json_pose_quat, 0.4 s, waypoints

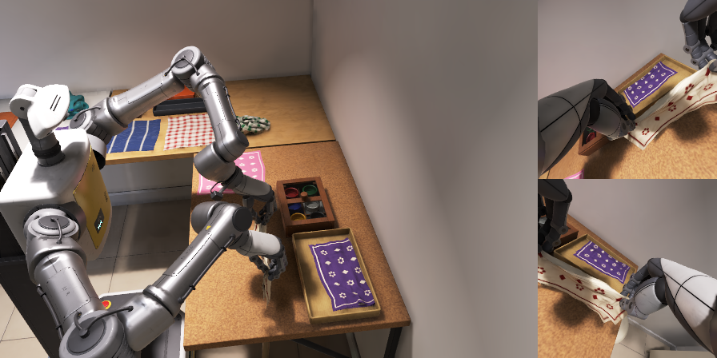R 586 -280 950, 2 0 -100, 100 -1 2, 0, tips 18 46 132, 24 60 135, 6 59 134, -11 57 131. L 586 -101 951, 2 1 -100, -100 2 -2, 0, tips 18 -44 133, 25 -59 135, 7 -59 134, -12 -55 131. Base. Camera 543 -985 1805, 6 78 -63, 99 -11 -4
{"right": {"position": [0.586, -0.280, 0.950], "rotation": [0.005, 0.711, 0.703, 0.007], "gripper": 0.000, "thumb": [0.018, 0.046, 0.132], "index": [0.024, 0.060, 0.135], "middle": [0.006, 0.059, 0.134], "ring": [-0.011, 0.057, 0.131]}, "left": {"position": [0.586, -0.101, 0.951], "rotation": [0.009, -0.700, 0.714, -0.002], "gripper": 0.000, "thumb": [0.018, -0.044, 0.133], "index": [0.025, -0.059, 0.135], "middle": [0.007, -0.059, 0.134], "ring": [-0.012, -0.055, 0.131]}, "base": [0.000, 0.000, 0.000]}

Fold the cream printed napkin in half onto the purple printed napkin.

{"right": {"position": [0.587, -0.278, 0.950], "rotation": [0.006, 0.711, 0.703, 0.006], "thumb": [0.018, 0.049, 0.131], "index": [0.024, 0.056, 0.133]}, "left": {"position": [0.587, -0.099, 0.950], "rotation": [0.008, -0.700, 0.714, -0.003], "thumb": [0.018, -0.050, 0.131], "index": [0.024, -0.056, 0.134], "middle": [0.006, -0.058, 0.134], "ring": [-0.012, -0.056, 0.131]}}
